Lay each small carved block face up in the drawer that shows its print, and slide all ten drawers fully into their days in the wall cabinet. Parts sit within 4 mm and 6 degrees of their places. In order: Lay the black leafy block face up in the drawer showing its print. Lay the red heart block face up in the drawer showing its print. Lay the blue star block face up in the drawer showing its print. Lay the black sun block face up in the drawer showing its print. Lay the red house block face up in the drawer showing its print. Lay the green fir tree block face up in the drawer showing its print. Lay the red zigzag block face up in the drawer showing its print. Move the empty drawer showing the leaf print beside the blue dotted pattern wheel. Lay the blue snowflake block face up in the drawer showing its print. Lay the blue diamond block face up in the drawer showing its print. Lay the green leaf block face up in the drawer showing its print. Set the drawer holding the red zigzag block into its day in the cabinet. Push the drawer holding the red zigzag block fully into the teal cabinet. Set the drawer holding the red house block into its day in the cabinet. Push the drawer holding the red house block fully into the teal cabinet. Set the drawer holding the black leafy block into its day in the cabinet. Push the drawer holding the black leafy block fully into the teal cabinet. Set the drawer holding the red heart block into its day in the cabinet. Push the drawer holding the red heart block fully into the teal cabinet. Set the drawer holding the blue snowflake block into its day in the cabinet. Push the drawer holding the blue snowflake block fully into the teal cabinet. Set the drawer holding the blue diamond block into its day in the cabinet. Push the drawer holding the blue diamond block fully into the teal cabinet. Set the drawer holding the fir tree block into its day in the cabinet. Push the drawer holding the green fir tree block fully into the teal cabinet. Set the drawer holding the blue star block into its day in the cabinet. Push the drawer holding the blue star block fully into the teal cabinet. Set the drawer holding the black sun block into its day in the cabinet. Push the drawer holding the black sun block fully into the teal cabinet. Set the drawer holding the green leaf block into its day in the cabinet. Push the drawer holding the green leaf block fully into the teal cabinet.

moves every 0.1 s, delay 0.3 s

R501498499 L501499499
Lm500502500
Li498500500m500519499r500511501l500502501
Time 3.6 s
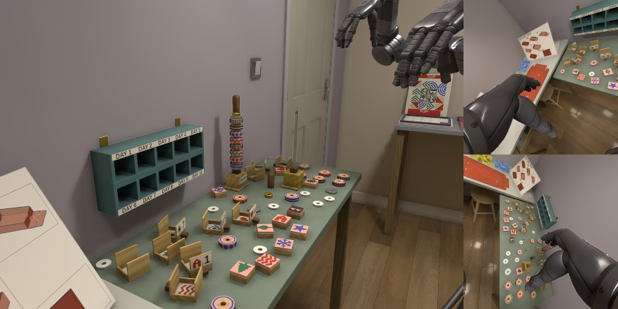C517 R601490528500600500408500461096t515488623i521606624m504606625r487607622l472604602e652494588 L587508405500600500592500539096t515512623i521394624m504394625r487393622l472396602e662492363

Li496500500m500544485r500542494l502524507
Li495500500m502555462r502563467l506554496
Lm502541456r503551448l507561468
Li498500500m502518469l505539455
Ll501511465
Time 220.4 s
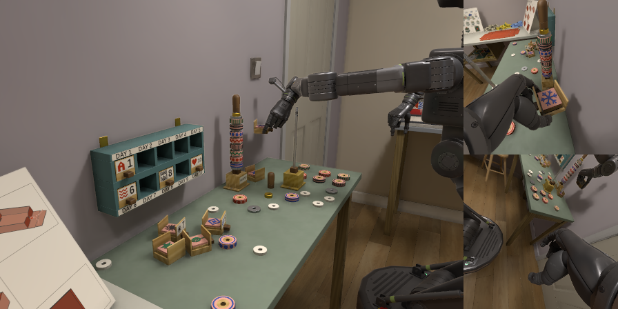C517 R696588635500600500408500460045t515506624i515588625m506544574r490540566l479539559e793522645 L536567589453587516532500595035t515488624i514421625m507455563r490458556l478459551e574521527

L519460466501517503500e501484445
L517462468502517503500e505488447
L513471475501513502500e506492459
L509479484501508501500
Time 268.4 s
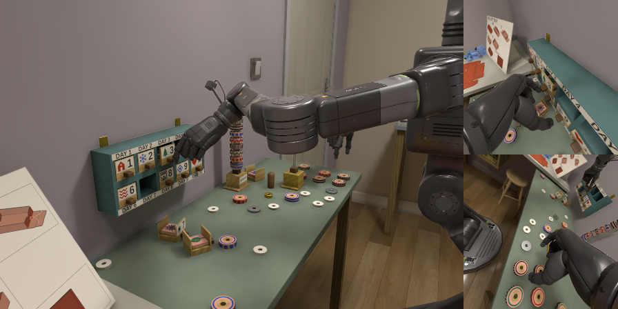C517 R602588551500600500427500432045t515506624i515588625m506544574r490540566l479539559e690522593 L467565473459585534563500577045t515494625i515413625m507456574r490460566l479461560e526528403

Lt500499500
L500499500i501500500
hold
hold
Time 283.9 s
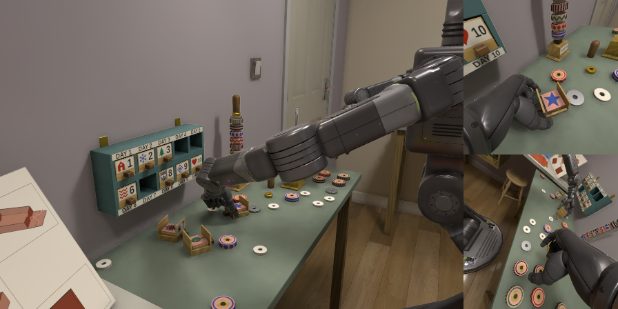C517 R602588551500600500427500432045t515506624i515588625m506544574r490540566l479539559e690522593 L497616492542588522547500412044t515494625i514413625m507456574r490460566l479461560e530543403

hold
Lt500496500i501506500
Lt500490500i501511500
Lt500489500i500511500
Lt500491500i500501500
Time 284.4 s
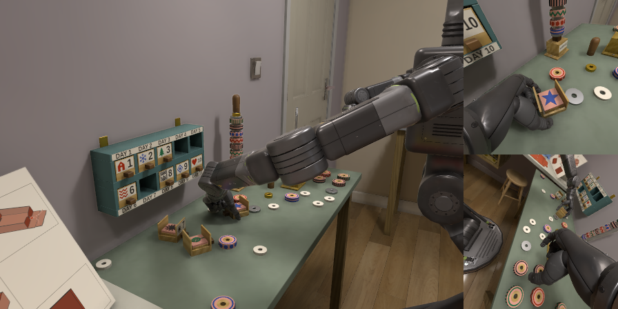C517 R603588551500600500427500432045t515506624i515588625m506544574r490540566l479539559e690522593 L498617492541588522547500412043t515493625i515414625m507456574r490460566l479461560e530544403

Lt500494499i501507499r500500499l500499499
Lt501486498i502517497m500500497r500500497l501500497
Lt501480497i502525495
Lt501479497i502523496m500500497r500500497l501500497
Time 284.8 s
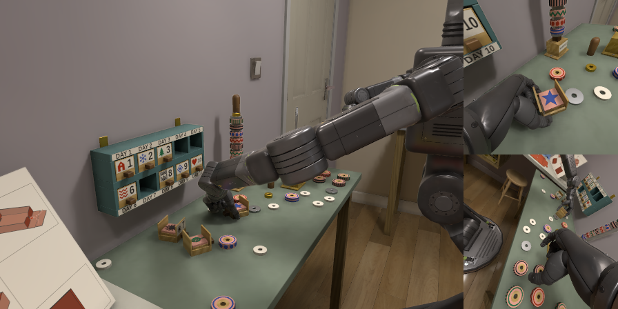C517 R603588551500600500427500432045t515506624i515588625m506544574r490540566l479539559e690522593 L498617492541588522547500412035t515488625i515418625m507456574r490460566l479461559e530544403

L501492500t501476496i502524495m500500497r500500497l501500497
L501478500m500500497
L500464499500497500500m500500497r500500497l500500498e495475487
L499456498500492499500e495468482
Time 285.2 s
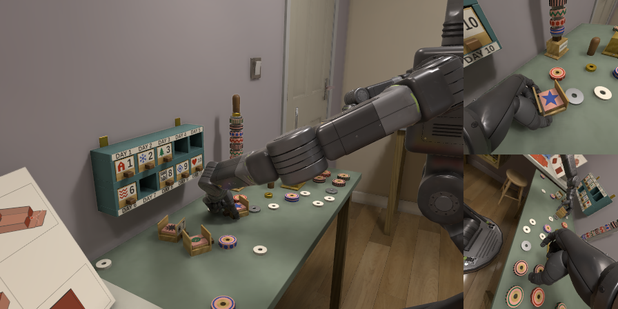C517 R602588551500600500427500432045t515506624i515588625m506544574r490540566l479539559e690522593 L498616492541588522547500412035t515488624i515421625m507456570r490460562l479461556e530544403

L499459497501486499500i503524496m500500497r500499497l500499498e497468479
L499471497501482499500
L499481497501480499500
L499485497501480499500t501476496m500499498r500499498l500499499
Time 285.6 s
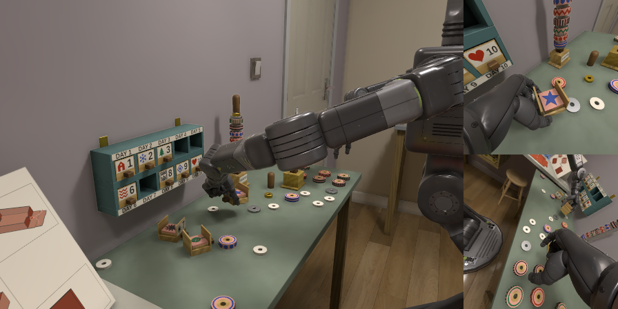C517 R602588551500600500427500432045t515506624i515588625m506544574r490540566l479539559e690522593 L498601492539588526556500417034t515488624i514421625m507456567r490460559l479461553e529532396

L499487497501480498500
L500487497502481498500e502486491
L500488498502481498500e505500489
L499488498501480499500t501476496m500500499r500499499l500499499
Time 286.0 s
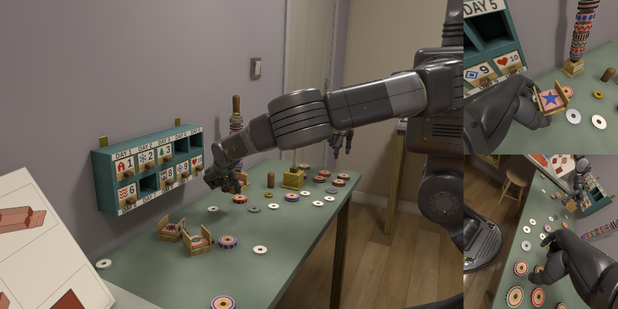C517 R603588551500600500427500432045t515506624i515588625m506544574r490540566l479539559e690522593 L497595491531587537576500435035t515488624i514421625m507455564r490458557l478459552e528522392

L498487498501479499500
L498486498502479500500
L498486497502479500500
L498486498502479500500
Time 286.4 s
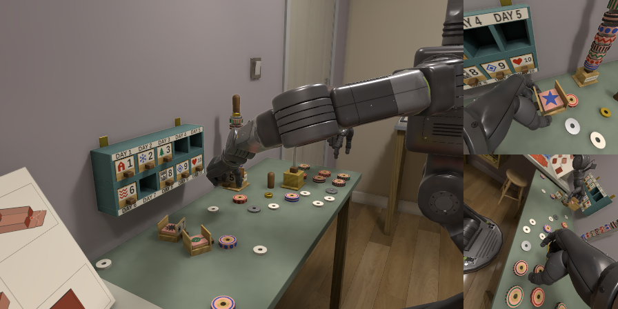C517 R603588551500600500427500432045t515506624i515588625m506544574r490540566l479539559e690522593 L496590491522586546591499458035t515488624i514421625m507455563r490458556l478458551e530524387

L499487498502479500500
L499487498502480500500
L499487498501480500500e496501508
L499487499501480499500e495501510
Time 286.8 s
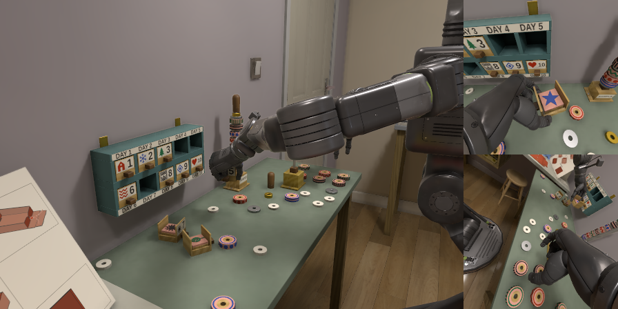C517 R603588551500600500427500432045t515506624i515588625m506544574r490540566l479539559e690522593 L495585490507585552599500486035t515488624i514421625m507455563r490458556l478458551e532527386

L500487499502480500500e494500514
L500487499502480500500e494501516
L500488499501479500500
L499487499501480500500
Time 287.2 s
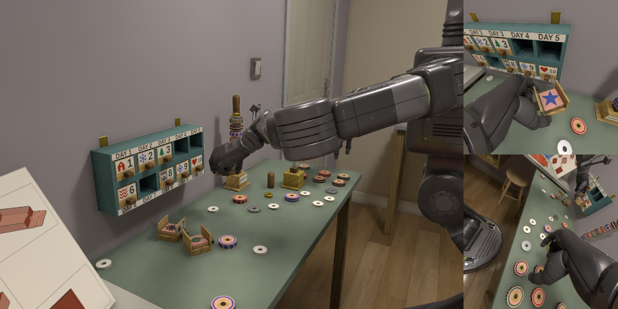C517 R603588551500600500427500432045t515506624i515588625m506544574r490540566l479539559e690522593 L494580489492584554599500514035t515488624i514421625m507455563r490458556l478458551e530528389

L499487499501480501500
L499487499501480501500
L499488499501480501500
L499488499501479501500
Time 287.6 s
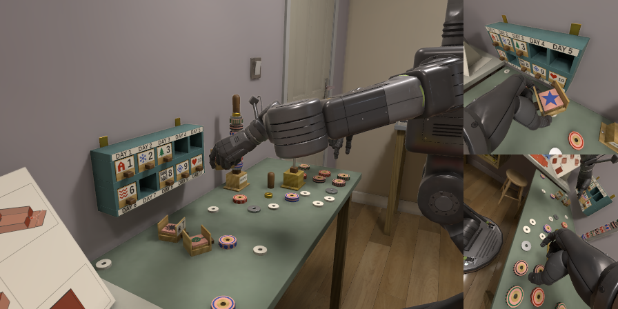C517 R603588551500600500427500432045t515506624i515588625m506544574r490540566l479539559e690522593 L493575489477583551591500542035t515488624i514421625m507455563r490458556l478458551e528529397

L499488499501479501500e494500526
L499487500501480501500e495499527
L497487501501480501500e496499527
L491487503501480501500e497500530
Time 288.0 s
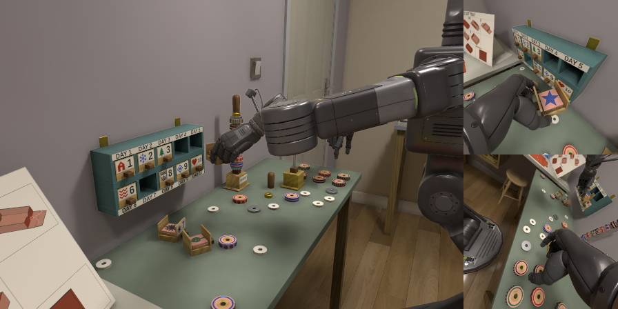C517 R603588551500600500427500432045t515506624i515588625m506544574r490540566l479539559e690522593 L492570488462582543575500566035t515488624i514421625m507455563r490458556l478458551e526530407

L486489506501483501500e497499529
L484494509500490500500e498498522
L486497508
L492498504
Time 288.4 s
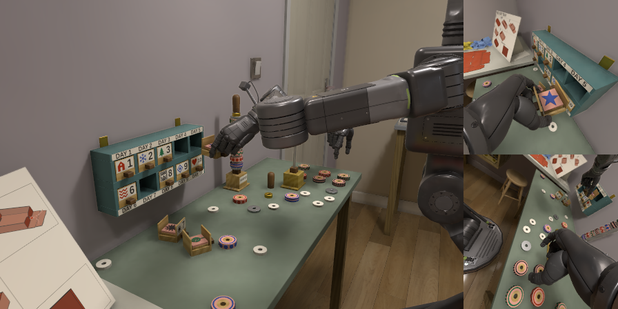C517 R603588551500600500427500432045t515506624i515588625m506544574r490540566l479539559e690522593 L488566490450580533555500583035t515488624i514421625m507455563r490458556l478458551e524530418

hold
L500499499
hold
hold
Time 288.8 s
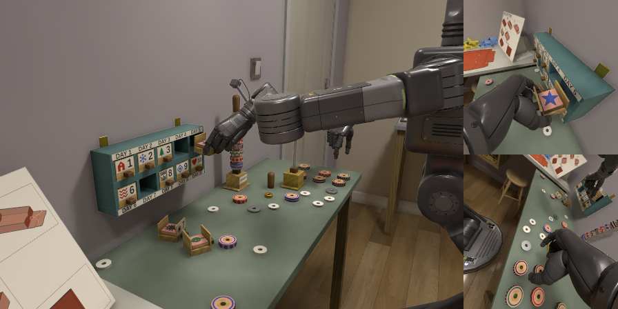C517 R603588552500600500427500432045t515506624i515588625m506544574r490540566l479539559e690522593 L484565492450581531553500585035t515488624i514421625m507455563r490458556l478458551e524529422

L499499499
L497499501
L496499502499500499500
L495500502
L495500501
L496501501
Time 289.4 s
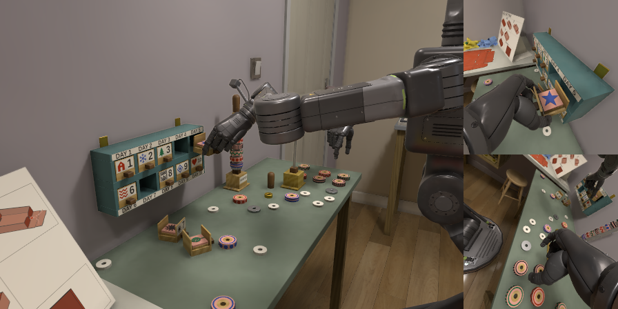C517 R603588551500600500427500432045t515506624i515588625m506544574r490540566l479539559e690522593 L483565493450581531553500585035t515488624i514421625m507455563r490458556l478458551e524529422

L496502502
L496501502500500499500
L495499502499500497500
L495497502498500496500
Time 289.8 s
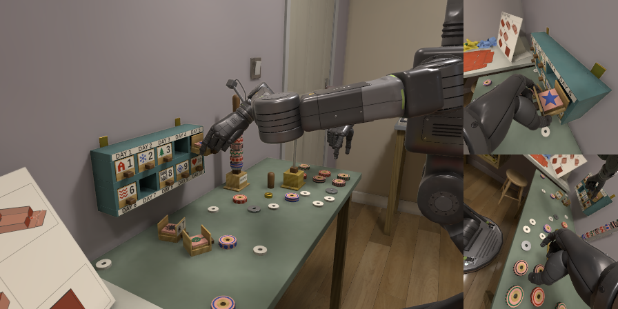C517 R603588552500600500427500432045t515506624i515588625m506544574r490540566l479539559e690522593 L482566494450582530553501585035t515488624i514421625m507455563r490458556l478458551e524529424

L495496502498500496500
L495496502498500497500
L495497502499500498500
L495498502499500498500
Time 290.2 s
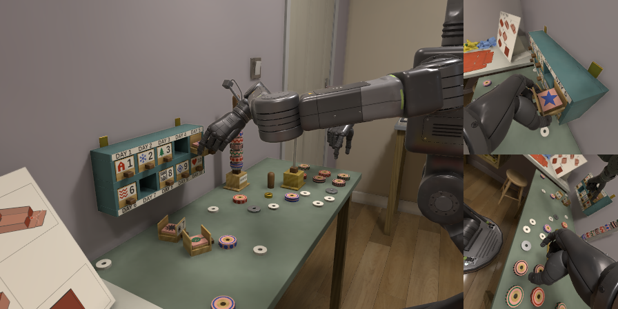C517 R603588552500600500427500432045t515506624i515588625m506544574r490540566l479539559e690522593 L480566495454584528553500585035t515488624i514421625m507455563r490458556l478458551e524528426

L495498502
L495498502
L495498502500500499500
L495498502
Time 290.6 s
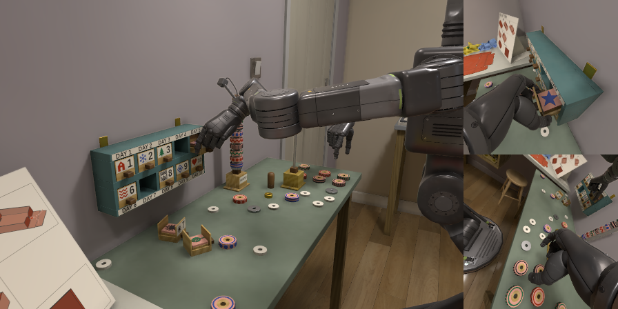C517 R603588552500600500427500432045t515506624i515588625m506544574r490540566l479539559e690522593 L478565496457586527553500585035t515488624i514421625m507455563r490458556l478458551e524527428

L495498502499501499500
L496499502
L498499500
hold
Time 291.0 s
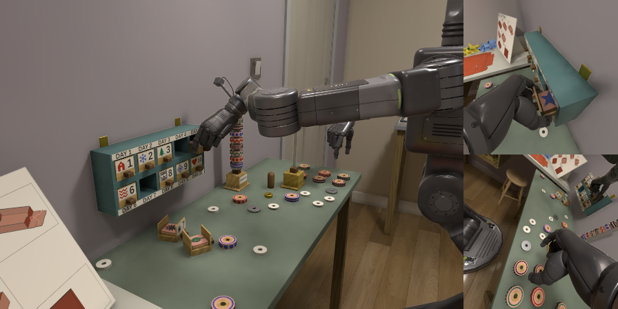C517 R603588552500600500427500432045t515506624i515588625m506544574r490540566l479539559e690522593 L475565497458587526553500585035t515488624i514421625m507455563r490458556l478458551e524527430

hold
hold
hold
L500499498
hold
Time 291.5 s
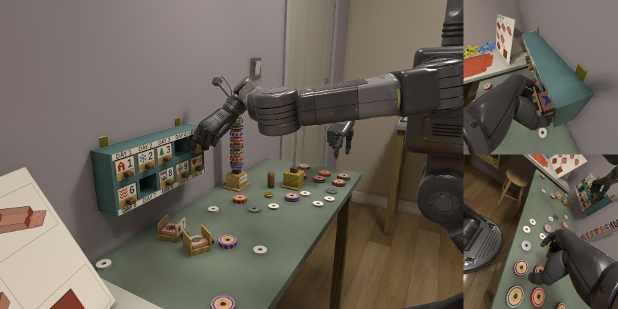C517 R603588552500600500427500432045t515506624i515588625m506544574r490540566l479539559e690522593 L475565498458587526553500585035t515488624i514421625m507455563r490458556l478458551e524527431

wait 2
Lt500487499i502514498
Lt500499500i500501500
Lt500501500i500499500
Lt500501500i500498500
Lt500501500i500498500
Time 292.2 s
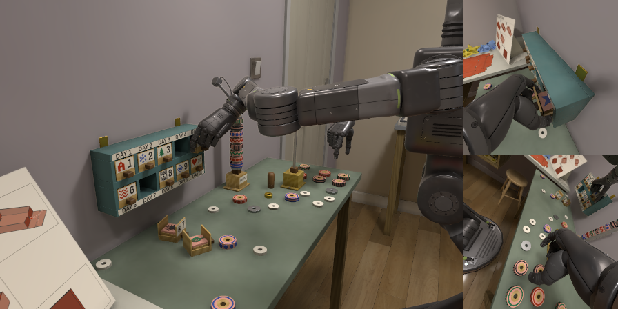C517 R603588552500600500427500432045t515506624i515588625m506544574r490540566l479539559e690522593 L475565498458587526553500585037t515489624i515420625m507455563r490458556l478458551e524527431

Lt500502500i500498500
Lt500505500i500494500m500501504r500502502l500501501
Lt500504500m500501506r500502506l501502505
Lt500502500m500500507l500501504
Lm500500506l500501503
L505499496m500500505r500500502l501502503e499497497
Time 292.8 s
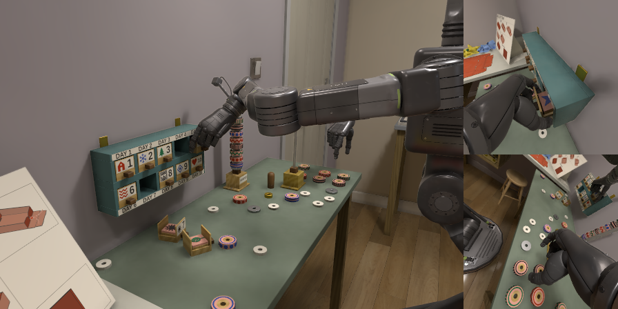C517 R603588552500600500427500432045t515506624i515588625m506544574r490540566l479539559e690522593 L475565498458587526553500585044t514494624i515414625m507456566r490459558l478459552e524527431

L514499490r500500502l501502503e499498488
L524499488500503500500m499500502r500500502
L531499491500507499500r500500502l500500502
L531499499500508499500m500500501r500500502
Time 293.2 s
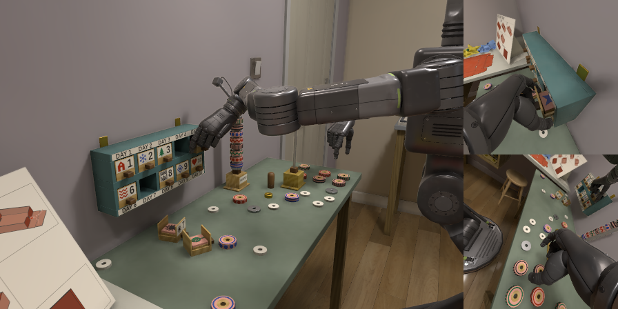C517 R602588552500600500427500432045t515506624i515588625m506544574r490540566l479539559e690522593 L477565496458587526553501585045t515494624i515412625m507456573r490460563l479462557e524526429

L527499510500508500500r500500502
L519500516500507500500l500499501
L506500514
L494499510
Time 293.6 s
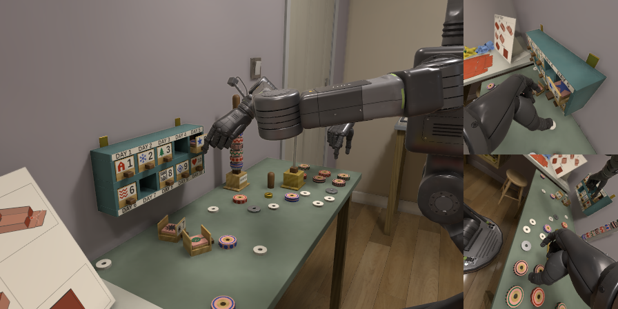C517 R603588551500600500427500432045t515506624i515588625m506544574r490540566l479539559e690522593 L488565496461587530561500579045t514494624i515412625m506456574r490460565l479462559e524528424

L486499509e500495510
L484499509e500494510
L486499507
L490499505
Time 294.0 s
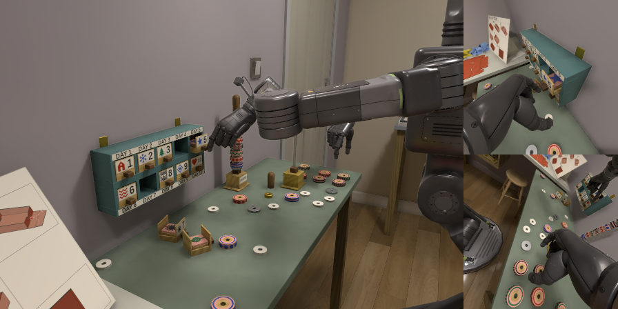C517 R603588552500600500427500432045t515506624i515588625m506544574r490540566l479539559e690522593 L488565502462587531564500577045t514494624i515412625m506456574r490460566l479461560e524527428

L494499502
hold
Li501500500
hold
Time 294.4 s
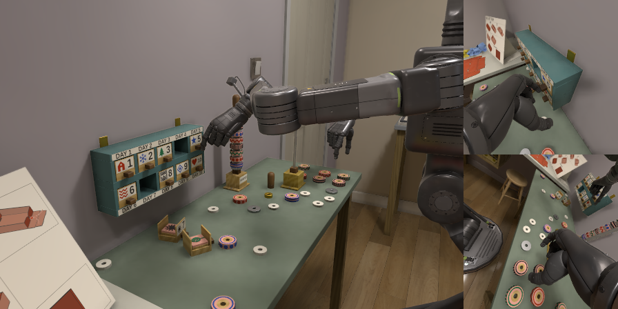C517 R603588552500600500427500432045t515506624i515588625m506544574r490540566l479539559e690522593 L484565504462587531564500577045t514494624i514413625m506456574r490460566l479461560e524526431

hold
L508500491500503500500i502500500
L515502482499506499500
L512505474497511497500
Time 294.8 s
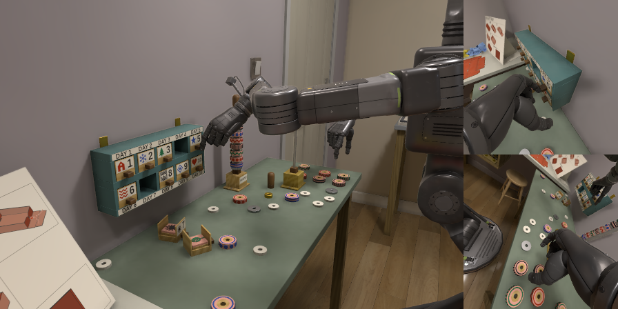C517 R603588551500600500427500432045t515506624i515588625m506544574r490540566l479539559e690522593 L483565504462587531564500577045t515494624i514413625m506456574r490460566l479461560e524526431

L504507471495515495500i499500500
L498509471495518495500
L495510473494519495500e503495458
L494510473494519496500e504492462
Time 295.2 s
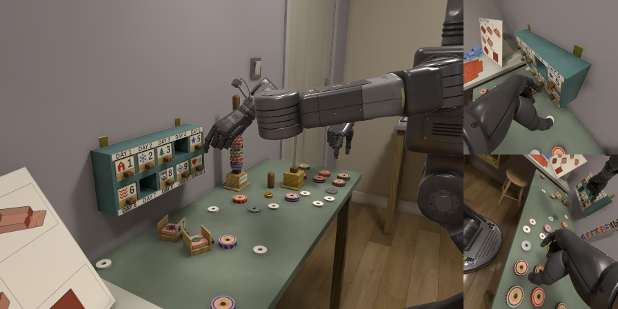C517 R603588552500600500427500432045t515506624i515588625m506544574r490540566l479539559e690522593 L487567496470590532574501568045t515494624i516413625m506456574r490460566l479461560e524527419

L494509474494519496500
L495509474493519497500
L495509474493519497500
L495509474493519497500
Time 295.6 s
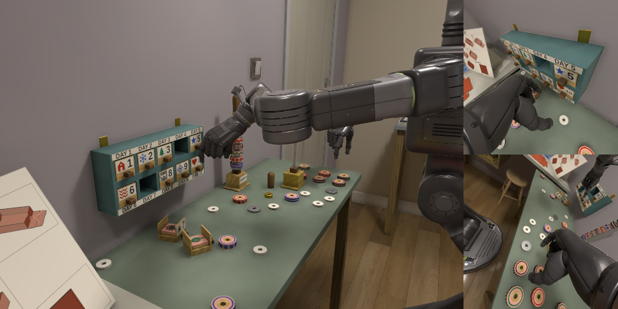C517 R603588551500600500427500432045t515506624i515588625m506544574r490540566l479539559e690522593 L486572485484594531589500546045t515494624i515413625m506456574r490460566l479461560e525525403

L495509474493519498500
L495509475493519499500
L495510474493519499500
L495510475493519499500
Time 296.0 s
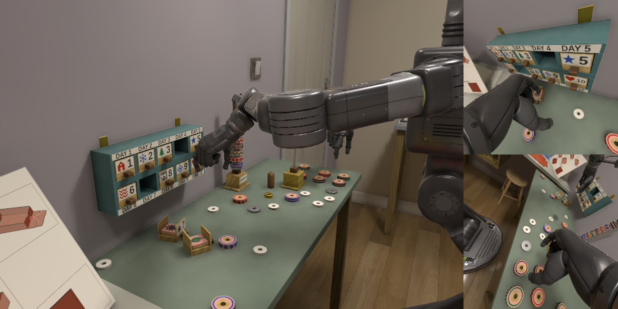C517 R603588551500600500427500432045t515506624i515588625m506544574r490540566l479539559e690522593 L484576475495597524598500521045t515494624i515413625m506456574r490460566l479461560e529524391

L495510477493518500500
L495509479492519501500
L495509480492519501500
L495510482493519502500
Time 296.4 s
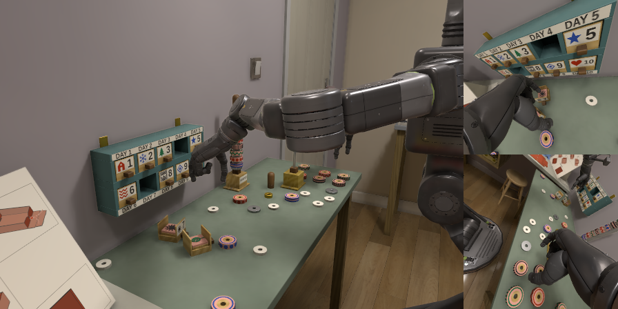C517 R603588551500600500427500432045t515506624i515588625m506544574r490540566l479539559e690522593 L482580465501599515600500494045t514494624i515413625m506456574r490460566l479461560e533522382

L494510484493519502500
L494510487493519503500e505496492
L494509489493518503500
L494509491494518503500
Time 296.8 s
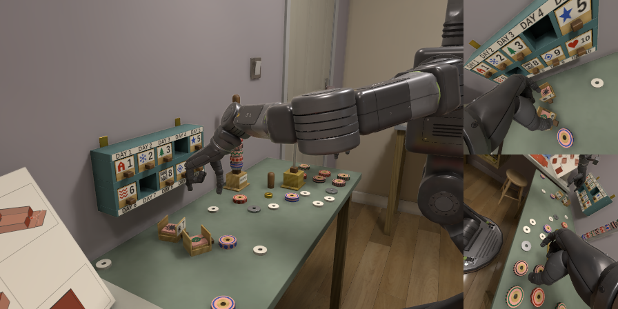C517 R603588551500600500427500432045t515506624i515588625m506544574r490540566l479539559e690522593 L480584457501600504595500468045t515494624i515413625m506456574r490460566l479461560e536522376

L493510492494519504500
L493510494494519504500
L493510495494519505500
L493510498494519505500
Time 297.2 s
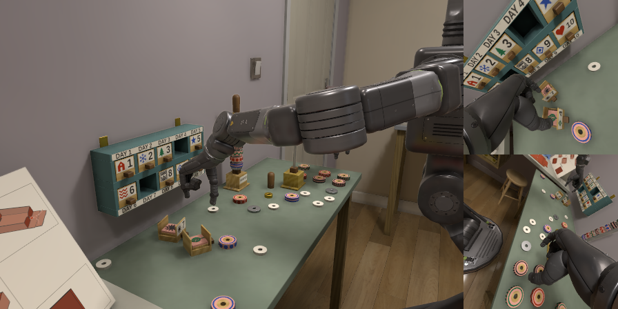C517 R603588551500600500427500432045t515506624i515588625m506544574r490540566l479539559e690522593 L477588453496600496583501444045t515494624i515413625m506456574r490460566l479461560e537521375

L493510499494519505500
L492510502495519506500
L491510503496519506500
L491510504496519507500
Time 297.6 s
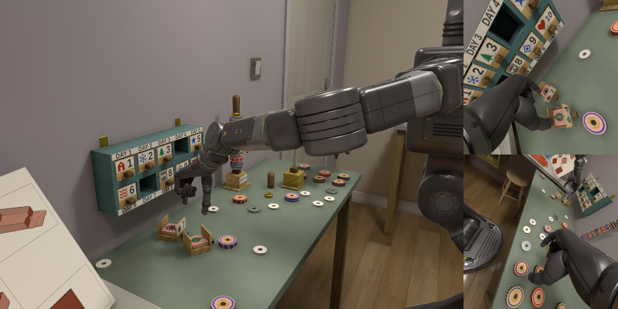C517 R603588551500600500427500432045t515506624i515588625m506544574r490540566l479539559e690522593 L473593451488599489565500424045t515494624i515413625m506456574r490460566l479461560e537522376

L491510505496519507500
L492510505497519507500
L491510505497519507500
L491510505498519507500
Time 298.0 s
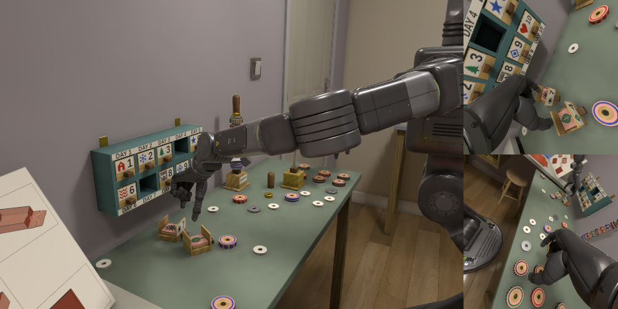C517 R603588551500600500427500432045t515506624i515588625m506544574r490540566l479539559e690522593 L469597453476596489543500410045t514494624i515413625m506456574r490460566l479461560e535524379

L491510505498519507500
L492510504499519508500
L491510505499519508500
L491510504499519508500
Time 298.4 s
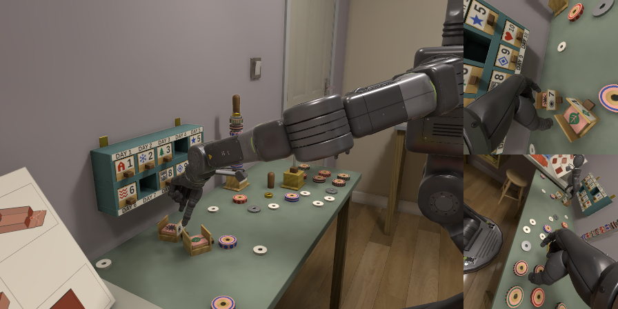C517 R602588551500600500427500432045t515506624i515588625m506544574r490540566l479539559e690522593 L465601455465593494518500402045t514494624i515413625m506456574r490460566l479461560e534527382

L491510505500520508500
L491511504501520508500
L491510504501519508500
L493508503501514506500e499512512
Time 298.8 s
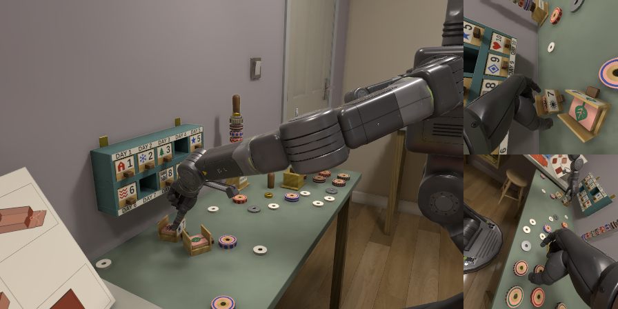C517 R602588551500600500427500432045t515506624i515588625m506544574r490540566l479539559e690522593 L461606457455589504492500400045t514494624i515413625m506456574r490460566l479461560e533534386

L496504501500509504500
L498501500500505502500
hold
hold
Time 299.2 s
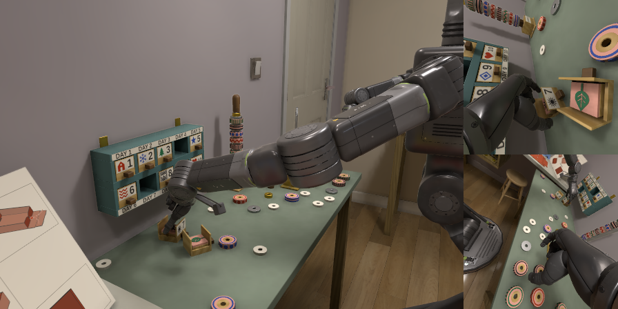C517 R602588551500600500427500432045t515506624i515588625m506544574r490540566l479539559e690522593 L458609459450585515472500404045t514494624i515413625m506456574r490460566l479461560e533540391

hold
hold
hold
L500499500
L500499501
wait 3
